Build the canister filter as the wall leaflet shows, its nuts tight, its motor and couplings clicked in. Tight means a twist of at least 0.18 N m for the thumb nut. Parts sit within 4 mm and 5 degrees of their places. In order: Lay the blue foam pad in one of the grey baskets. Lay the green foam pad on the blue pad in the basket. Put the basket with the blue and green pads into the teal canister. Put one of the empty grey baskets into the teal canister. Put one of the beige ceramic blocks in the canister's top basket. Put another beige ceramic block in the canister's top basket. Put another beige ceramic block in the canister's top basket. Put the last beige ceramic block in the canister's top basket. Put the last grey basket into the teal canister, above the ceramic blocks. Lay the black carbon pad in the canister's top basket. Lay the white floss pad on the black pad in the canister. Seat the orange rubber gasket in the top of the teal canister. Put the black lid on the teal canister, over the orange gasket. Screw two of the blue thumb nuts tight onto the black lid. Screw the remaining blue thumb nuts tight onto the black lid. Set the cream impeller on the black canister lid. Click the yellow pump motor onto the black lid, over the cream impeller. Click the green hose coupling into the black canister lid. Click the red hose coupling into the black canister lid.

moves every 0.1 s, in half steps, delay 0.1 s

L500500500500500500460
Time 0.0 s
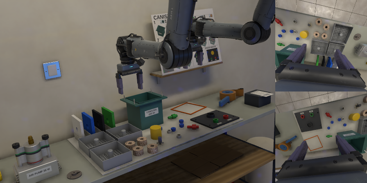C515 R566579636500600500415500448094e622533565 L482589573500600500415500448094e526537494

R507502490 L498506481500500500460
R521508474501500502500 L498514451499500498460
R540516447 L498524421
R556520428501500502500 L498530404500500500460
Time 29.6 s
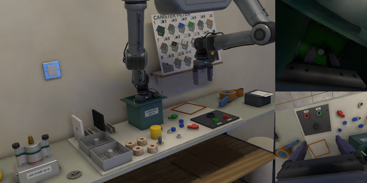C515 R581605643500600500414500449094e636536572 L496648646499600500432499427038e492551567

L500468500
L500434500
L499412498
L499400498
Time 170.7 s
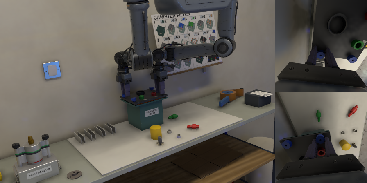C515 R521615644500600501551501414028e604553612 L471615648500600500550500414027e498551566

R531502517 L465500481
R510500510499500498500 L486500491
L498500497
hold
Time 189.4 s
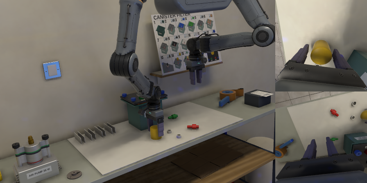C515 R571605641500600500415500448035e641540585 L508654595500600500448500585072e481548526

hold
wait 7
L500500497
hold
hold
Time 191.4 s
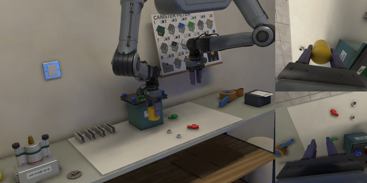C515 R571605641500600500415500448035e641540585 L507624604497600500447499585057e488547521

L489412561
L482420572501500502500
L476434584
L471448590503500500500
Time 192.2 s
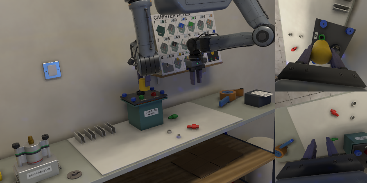C515 R571605641500600500415500448035e641540585 L498598637498600501447498585057e505553548

L476504564
L488508537
L495506514500500500500
hold
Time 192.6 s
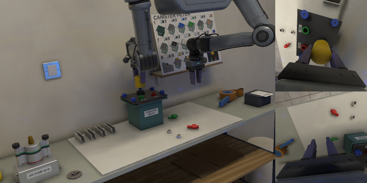C515 R571605641500600500415500448035e641540585 L493599652500600500448500585057e503551564

hold
hold
L500504500
L500510500
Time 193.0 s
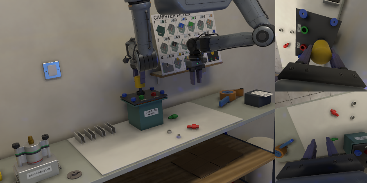C515 R571605641500600500415500448035e641540585 L493599652500600500448500585057e503551564

L500518500
L500526500
L500532500
L499536498
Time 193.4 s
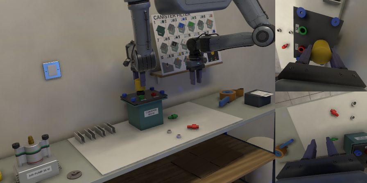C515 R571605641500600500415500448035e641540585 L493605652500600500448500585057e500551563

L499534498
L499532496
L500528493
L500526490497498500500
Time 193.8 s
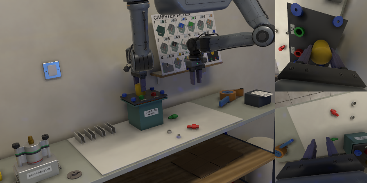C515 R571605641500600500415500448035e641540585 L492610652500600500448500585057e498552563

L500532487
L499536486
L499536483
L499534483496500501500
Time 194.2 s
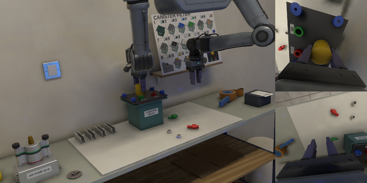C515 R571605642500600500415500448035e641540585 L492611652500600500447500585058e498551563

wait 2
L499528486
L500522487497500500500
L500514490
L501504494500500500500
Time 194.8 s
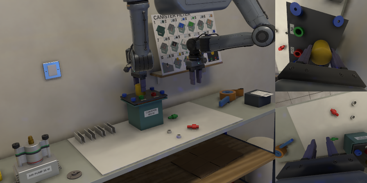C515 R571605641500600500415500448035e641540585 L492611652500600500447500585057e498552563

L500498497
L500494497
hold
hold
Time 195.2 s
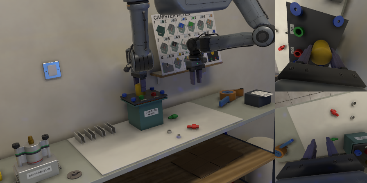C515 R571605641500600500415500448035e641540585 L492611652500600501447499585057e498552563

hold
L500498500500500500500
hold
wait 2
L500500497500500500519
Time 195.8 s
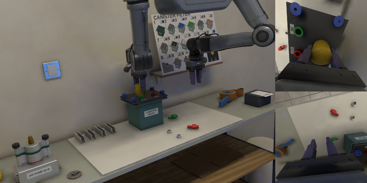C515 R571605641500600500415500448035e641540585 L492611652500600500447500585057e498551563

hold
hold
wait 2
L500500500
R497506502500494500491 L500490500
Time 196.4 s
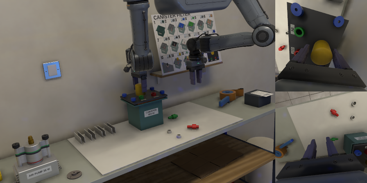C515 R571605641500600500415500448035e641540585 L492611652500600500447500585076e498552563

R488524507502480499500 L500464500
R475542514502466499500 L499446496500496500500
R467556523502450499500 L493442488500490500500
R461566525500440500500 L481456469500478500500
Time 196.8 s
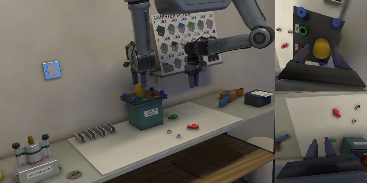C515 R567612644501600501427501432026e638542587 L492602652500600501446499584076e501552563

R458566524500438500500 L469482446500462500500
R458562524500438500500 L460502425502448499500
R459560526500438500500 L456510416502440499500
R459558526500438500500 L456512413499438498500
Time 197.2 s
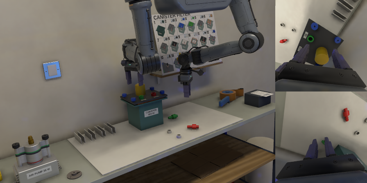C515 R557628650501600501472501404026e628549599 L484599636500600502418499557076e505553548

R459558526500438500500 L458514412499438498500
R461558528500438500500 L459514410502438499500
R461558525498438501500 L458512409500438497500
R465556524498444501500 L458512412499438498500
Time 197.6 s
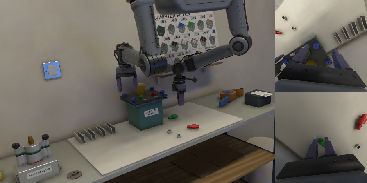C515 R549640655501600501515501401026e622551610 L475602618501600502402501518076e509551536

R476548518498460501500 L460510412497438500500
R486534511498476501500 L460508412497438500500
R494516502 L462510411496438501500
R498504501500498500500 L464510417496446501500
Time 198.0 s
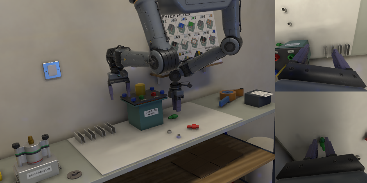C515 R544649658500600500541500409026e614552622 L465604596501600501407501464076e521546524

R500500500 L469506430497464502500
L479504453498480501500
L490502477
L498502494
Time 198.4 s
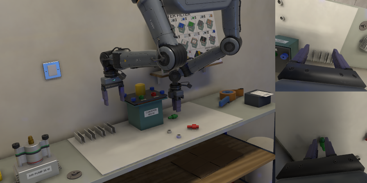C515 R544649658500600500541500409026e614552622 L460605585501600500415501447076e527544524

hold
hold
hold
hold
L500500503
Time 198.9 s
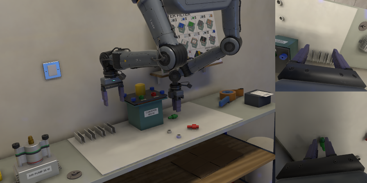C515 R544649658500600500541500409026e614552622 L460605585500600500415500448076e527544523

hold
hold
hold
R502508499
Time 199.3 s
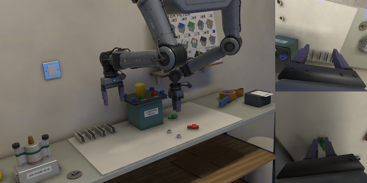C515 R544649658500600500541500409026e614552622 L460605585500600500415500448076e526544523

R502518496
R502532496500498500500
R502544496
R502540499
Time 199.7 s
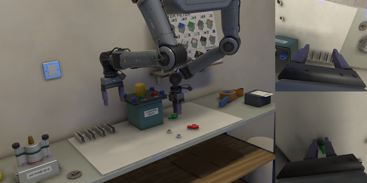C515 R545656658500600500542500409026e611552624 L460605585500600500415500448076e526544523

R500526500
R500512500
hold
hold
